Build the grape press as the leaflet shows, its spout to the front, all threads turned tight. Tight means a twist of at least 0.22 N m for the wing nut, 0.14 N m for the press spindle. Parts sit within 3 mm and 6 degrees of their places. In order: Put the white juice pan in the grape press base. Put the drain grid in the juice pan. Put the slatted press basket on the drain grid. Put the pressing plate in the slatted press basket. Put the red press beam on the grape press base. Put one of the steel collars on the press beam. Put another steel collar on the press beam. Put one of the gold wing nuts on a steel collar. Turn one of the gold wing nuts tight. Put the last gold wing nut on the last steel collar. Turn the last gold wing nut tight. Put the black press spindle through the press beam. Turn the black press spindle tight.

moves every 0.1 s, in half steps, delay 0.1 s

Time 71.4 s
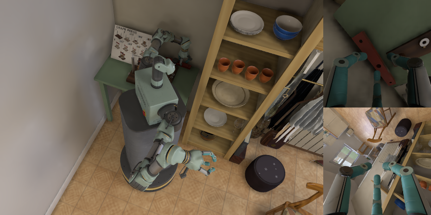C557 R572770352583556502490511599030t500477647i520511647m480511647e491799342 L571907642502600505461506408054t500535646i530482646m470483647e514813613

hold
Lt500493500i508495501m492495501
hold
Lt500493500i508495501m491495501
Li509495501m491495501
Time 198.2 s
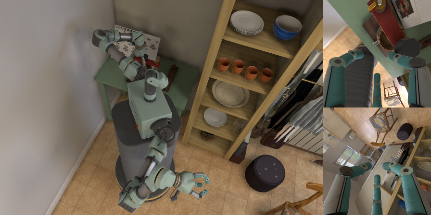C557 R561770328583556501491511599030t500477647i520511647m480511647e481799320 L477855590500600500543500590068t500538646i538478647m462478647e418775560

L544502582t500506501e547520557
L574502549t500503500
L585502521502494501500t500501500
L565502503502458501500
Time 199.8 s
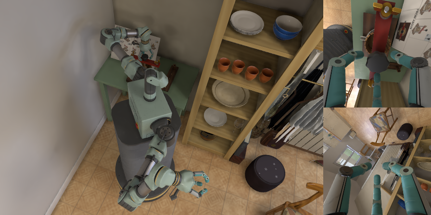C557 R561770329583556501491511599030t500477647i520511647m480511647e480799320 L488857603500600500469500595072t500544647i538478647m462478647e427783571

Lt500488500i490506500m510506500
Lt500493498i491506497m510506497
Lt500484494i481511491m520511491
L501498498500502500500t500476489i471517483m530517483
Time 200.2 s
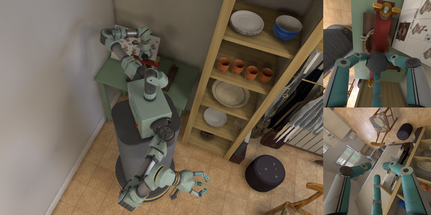C557 R561770329583556501491511599030t500477647i520511647m480511647e480799320 L488857604500600500469500595049t500533647i528484647m472484647e427783571

L500498500500516500500t500477490i473516485m528516485
L500496500500530500500
L501496498500544500500t500477491i473517486m528517485
L501496498500550500500t500477490i472518484m528518484
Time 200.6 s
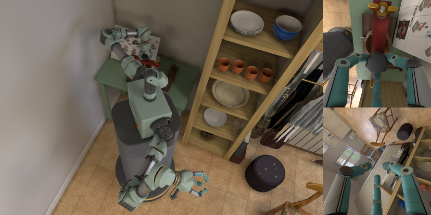C557 R561770329583556501491511599030t500477647i520511647m480511647e480799320 L488857604500600500475501597046t500531646i526484646m473484646e427782571

L501496498500552500500
L501496498500552500500
L501496498502552501500
L501496498502552501500e502500501
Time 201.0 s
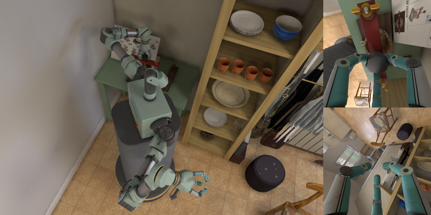C557 R561770329583556501491511599030t500477647i520511647m480511647e480799320 L487857604500600499505501600046t500532646i526484646m473484646e428781571

L501496498500552500500
L501496498500552500500
L501496498500552500500
L503496499500552500500
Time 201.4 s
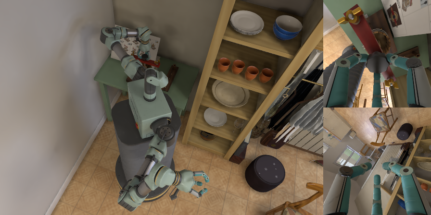C557 R561770329583556501491511599030t500477647i520511647m480511647e480799320 L487857604500600500532500595046t500532646i526484646m473484646e428780571

L503496499500552500500
L503496499500552500500
L501496498500552500500
L501496498500552500500t500476490i472519484m529519484
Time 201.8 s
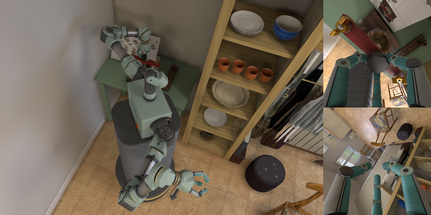C557 R561770329583556501491511599030t500477647i520511647m480511647e480799320 L487857604500600500554500584046t500532646i526484646m473484646e429779572

L503496499500552500500
L503496499500552500500
L503496499500552500500
L501496498500552500500e500500500
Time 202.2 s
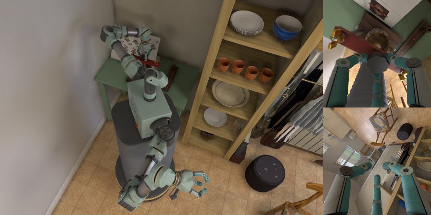C557 R561770329583556501491511599030t500477647i520511647m480511647e480799320 L487857604500600500575501566046t500532646i526484646m473484646e429777572

L501496498500552500500
L501496498500552500500
L503496499500552500500i473519484m528519484
L503496497500552500500
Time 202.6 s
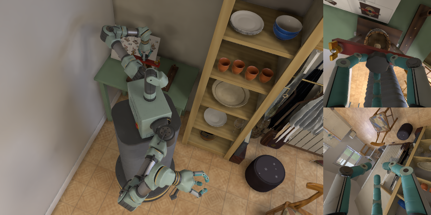C557 R561770329583556501491511599030t500477647i520511647m480511647e480799320 L487857604500600499592501539046t500532646i526484646m473484646e429777572

L503496497500552500500
L502496496501552498500
L502496496500552500500
L502496496500552500500
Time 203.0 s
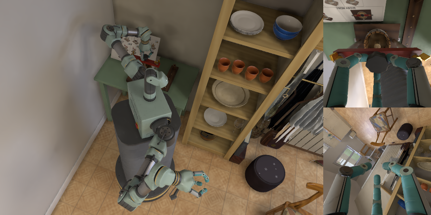C557 R561770329583556501491511599030t500477647i520511647m480511647e480799320 L487857604500600500599500512046t500532646i526484646m473484646e430776572

L503496497500552500500
L502496496500552500500
L502496496500552500500e502500501
L502496496500552500500i474520485
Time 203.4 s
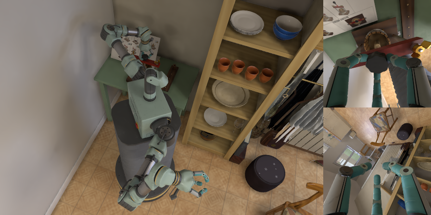C557 R561770329583556501491511599030t500477647i520511647m480511647e480799320 L487857604500600500599500485046t500532646i526484646m473485646e430774572

L502496496500552500500
L502496496500552500500
L502496496500544500500
L502496496500534500500
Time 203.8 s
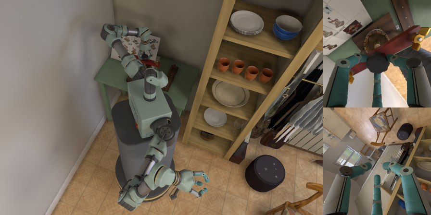C557 R561770329583556501491511599030t500477647i520511647m480511647e480799320 L487857604500600500592500462046t500532646i526483646m473485646e430774572

L502496495500524500500i476523485m530516484
L500496496500492500500
L500496496i480525485m533513484
hold
